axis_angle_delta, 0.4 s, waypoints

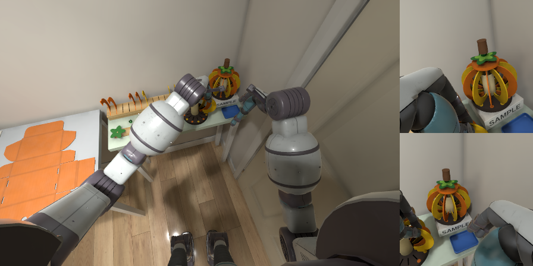R 537 -196 211, 12 46 -88, 88 -46 -12, 119, tips 21 -14 152, 30 130 154, 6 130 155. L 653 -83 168, 10 -31 -94, -99 -5 -9, 0, tips 22 -50 153, 25 -67 155, 9 -56 79. Base. Camera 115 -5 758, 51 -3 -86, -6 -100 0

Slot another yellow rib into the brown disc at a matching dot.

right position: 0.0 0.0 0.0
left position: 1.4 1.5 -1.7; rotation: -0.06 -0.02 -1.00 7.0; gripper: 0.1; thumb: 0.3 -1.7 -0.6; index: 0.3 1.7 -0.7; middle: 0.0 0.1 0.0
base: 0.1 0.1 0.1
